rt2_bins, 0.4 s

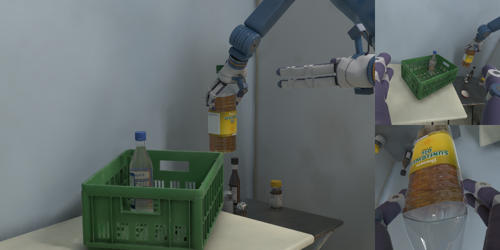R 520 -492 431, 14 -49 -86, 96 28 -1, 74, tips 0 -46 146, 12 42 147, -12 47 147. L 546 253 603, 43 -90 -6, -89 -43 14, 126, tips 0 75 145, 12 -74 147, -12 -74 147. Camera 1018 1355 716, -20 -96 -18, -98 20 -1

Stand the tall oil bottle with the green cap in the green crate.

0 168 173 175 127 128 164 135 128 128 128 128 128 128 128 128 128 128 128 128 128 128 128 0 128 128 128 128 128 128 128 128 128
